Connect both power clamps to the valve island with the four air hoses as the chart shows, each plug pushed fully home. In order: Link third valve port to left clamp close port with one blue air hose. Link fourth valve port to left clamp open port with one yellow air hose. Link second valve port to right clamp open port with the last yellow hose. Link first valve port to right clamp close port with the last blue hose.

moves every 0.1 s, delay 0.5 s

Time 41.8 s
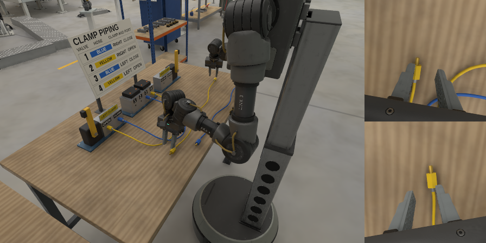C538 R551672596505598519596501472033e601633530 L483672423488598482415500553033e546632381

L500500500
R499506497500502500500 L501506503
R498512494500504500500 L502513505
R498516493500504500500 L502516504
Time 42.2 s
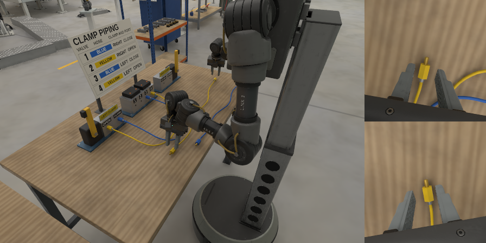C538 R553673598506598520595500470033e602633531 L485673422489598481413500549033e547631381

R499517495500503500500 L502516503
R500514498 L501513502
R500511499 L501511501
R500506500 L500506500501500499500
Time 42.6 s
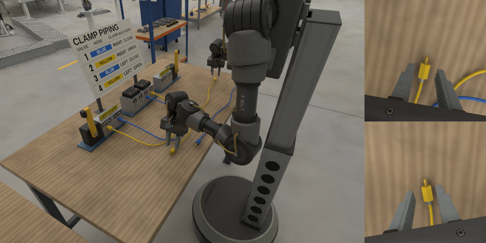C538 R553675596507598520594500467033e603633532 L485675423489598481413500549033e546631380

hold
L500500500
hold
R500500499500500500467 L501500500500500500467
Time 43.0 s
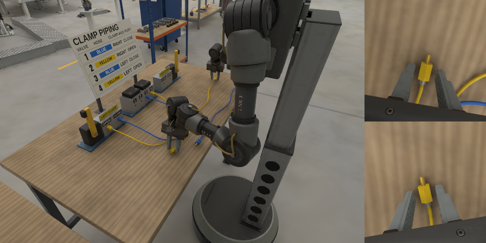C538 R553681595508598520593500464033e606632532 L486681424489598481413500549033e544631379

hold
L500500500
hold
hold
hold
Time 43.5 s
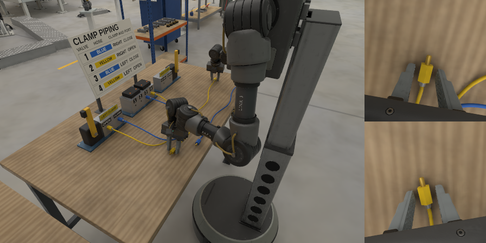C538 R553682595508598520593500465033e606632532 L486682424490598482413500549033e545631379

R500498500 L500498500
R499491500 L499491501
R497483500 L499483502
R493479500 L497480507
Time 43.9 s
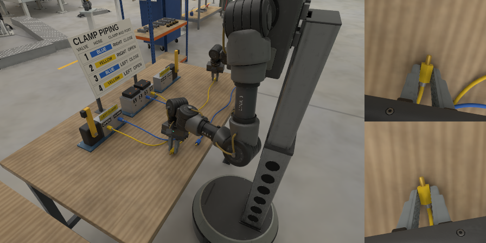C538 R553682595508598520593500465018e606632532 L486682424490598482413500549018e545631379

R490481499 L495482509
R491489499e490501500 L496489508
L498496503
R500499500
hold
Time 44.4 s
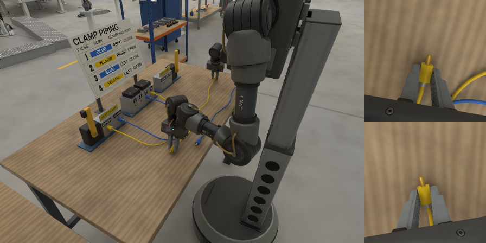C538 R552677595507598520594500465018e604633532 L485677425490598482413500549018e546632382

hold
L500500500
R497500500500498500500 L496499504500502500500
R492499500500495500500 L491498510500506500500
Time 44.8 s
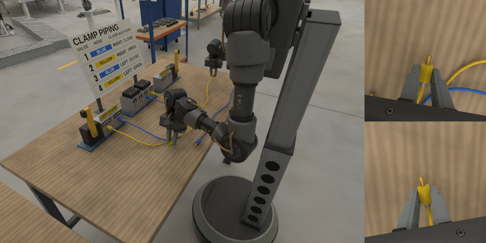C538 R549673595508598520594500465018e601633532 L484673427490598482413500549018e544632384

R486498500500491500500 L485498517500511500500
R481497500500487500500 L478497523500515501500
R478497499500484500500 L475497528500517501500
R476497498500483501500 L475496530500518500500
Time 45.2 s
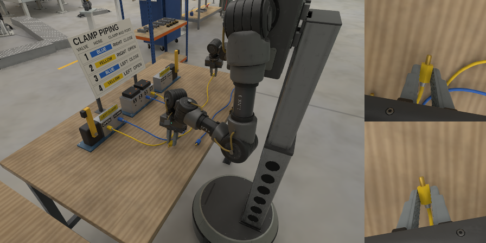C538 R550673595508598520593500465018e601633532 L484673427490598482413500549018e544632384

R476497497500482501500 L477496531500518500500
R476496495500482500500 L479496531500519500500
R476496493500483500500 L481496531500519500500
R476496491500483500500 L484496532501519500500
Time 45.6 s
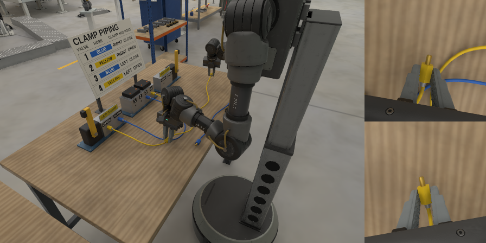C538 R545672595505598521597500476018e598633533 L478672433487598483421500561018e538633389

R476497490500483500500 L487497533501518501500
R476497487500482500500 L490497533500519501500
R477497485500482501500 L493497533500519500500
R478497483500483501500 L496497534500519500500
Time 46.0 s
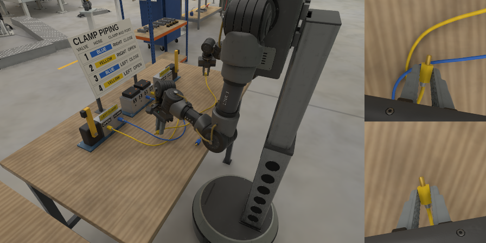C538 R533671593499598521600500504018e591632534 L467671448483598487442500582018e526633401

R478497480500483500500 L499497535500518500500
R478497478500482500500 L502497535501518500500
R478498477500483500500 L505497535501519500500
R478498475500483500500 L506498536501519500500
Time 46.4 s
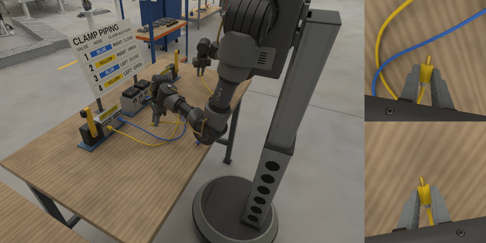C538 R523669588494598521596500529018e586632532 L462670461479598492466500594018e520632409

R478498476500483500500 L506498535500518500500
R477499477500483500500 L505499535500517500500
R476500480500484500500 L502499534500517500500
R474500484500484500500 L499500533501517500500
